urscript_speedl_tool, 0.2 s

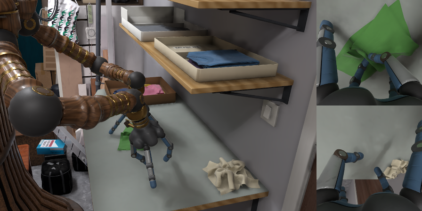R 10 665 969, 31 94 13, 95 -31 -6, 54, tips 0 -37 179, 146 0 158, 0 37 179, -146 0 158. L -88 734 1292, 0 100 1, 3 -1 100, 0, tips 0 9 178, 129 0 171, 0 -10 177, -127 0 172. Camera 1552, 1 41 91, 100 -3 0

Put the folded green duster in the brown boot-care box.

speedl(in_tool([0.000, 0.000, 0.000, 0.00, 0.00, 0.00]), a=5) # right
rq_move(185) # right
set_thumb([0.000, 0.000, 0.000]) # right
set_index([0.000, 0.000, 0.000]) # right
set_middle([0.000, 0.000, 0.000]) # right
set_ring([0.000, 0.000, 0.000]) # right
speedl(in_tool([0.000, 0.000, -0.002, 0.00, 0.00, 0.00]), a=5) # left
rq_move(254) # left
set_thumb([0.000, 0.000, 0.000]) # left
set_index([0.007, 0.000, -0.001]) # left
set_middle([0.000, 0.000, 0.000]) # left
set_ring([0.022, 0.000, 0.010]) # left
